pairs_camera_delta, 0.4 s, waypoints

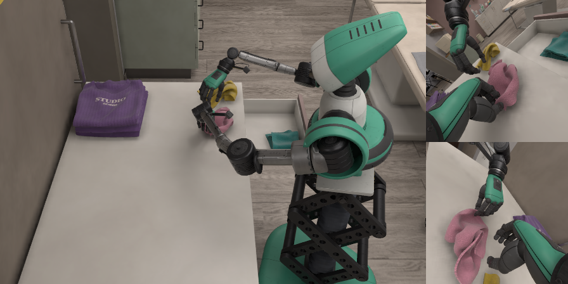R 0 -179 2087, -12 80 59, -68 36 -63, 40, tips 15 19 125, 21 74 125, 4 74 126, -13 74 122, -28 77 109. L -15 -49 2004, -1 72 70, -11 69 -71, 0, tips 20 -45 122, 22 -61 126, 5 -51 124, -12 -51 122, -28 -53 109. Base. Camera 2139, 1 -74 -67

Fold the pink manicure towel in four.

R: position x=-10 y=-1 z=-4 rotation rx=+2.8 ry=-8.4 rz=-11.0 grip=+1 thumb thumb_x=+0 thumb_y=+0 thumb_z=+0 index index_x=+0 index_y=+0 index_z=+0 middle middle_x=+0 middle_y=+0 middle_z=+0 ring ring_x=+0 ring_y=+0 ring_z=+0 little little_x=+0 little_y=+0 little_z=+0 | L: position x=-1 y=+2 z=-9 rotation rx=-0.2 ry=-0.1 rz=-0.9 thumb thumb_x=+1 thumb_y=-30 thumb_z=-18 index index_x=-3 index_y=+27 index_z=-12 middle middle_x=+0 middle_y=+5 middle_z=-4 ring ring_x=+0 ring_y=+0 ring_z=+0 little little_x=+0 little_y=+0 little_z=+0 | base forward=+0 left=+0 turn_left=+0.0
